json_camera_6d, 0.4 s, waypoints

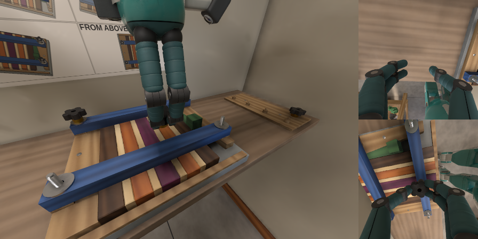R -28 -13 175, 0 84 55, 34 51 -79, 21, tips 0 -19 145, 12 20 146, -12 19 147. L -352 42 81, 0 83 56, 89 -26 38, 44, tips 0 31 145, 12 -30 146, -12 -30 146. Base. Head -22 33. Camera 210, 0 -84 -55
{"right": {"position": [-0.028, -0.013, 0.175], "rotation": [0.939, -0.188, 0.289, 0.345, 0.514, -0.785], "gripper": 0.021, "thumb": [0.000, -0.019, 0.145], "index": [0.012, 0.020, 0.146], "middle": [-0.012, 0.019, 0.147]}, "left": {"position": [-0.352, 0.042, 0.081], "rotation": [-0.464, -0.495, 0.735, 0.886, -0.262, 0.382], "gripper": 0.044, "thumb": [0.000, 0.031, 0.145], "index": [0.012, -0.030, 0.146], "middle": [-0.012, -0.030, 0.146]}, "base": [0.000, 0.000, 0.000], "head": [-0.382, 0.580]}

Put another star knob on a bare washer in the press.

{"right": {"position": [-0.112, 0.017, 0.131], "rotation": [0.871, -0.264, 0.415, 0.492, 0.478, -0.728], "gripper": 0.005, "thumb": [0.000, -0.010, 0.142], "index": [0.012, 0.013, 0.144], "middle": [-0.012, 0.012, 0.144]}, "left": {"position": [-0.352, 0.041, 0.080], "rotation": [-0.464, -0.495, 0.735, 0.886, -0.263, 0.382], "gripper": 0.044, "thumb": [0.000, 0.032, 0.145], "index": [0.012, -0.031, 0.147], "middle": [-0.012, -0.030, 0.146]}, "base": [0.000, 0.000, 0.000], "head": [-0.379, 0.580]}
